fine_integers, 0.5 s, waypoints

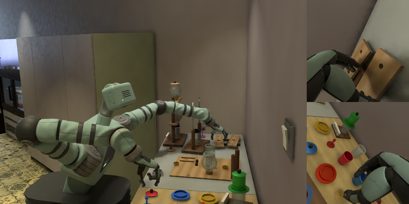R 419 -342 199, -1 2 -100, 97 26 0, 19, tips 13 18 104, 13 61 105, 5 37 62. L 653 653 52, -1 35 -94, -100 -3 0, 68, tips 13 1 104, 18 -80 105, 4 -80 105. Base. Camera 650 -1363 697, -20 96 -20, 98 20 -3
41927,-34240,19875,-19077,-24777,-153,1852,1262,1775,10404,1317,6077,10533,483,3696,6174,65269,65257,5244,-20555,20019,3737,6821,1280,107,10430,1763,-7982,10509,354,-7968,10520,0,0,0

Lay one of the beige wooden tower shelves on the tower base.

41935,-34229,19872,-19065,-24768,-156,1853,1285,1812,10408,1311,6056,10529,476,3707,6197,65539,67087,3113,-20492,19928,3724,6823,1297,127,10408,1764,-7989,10507,350,-7910,10520,-3,9,0
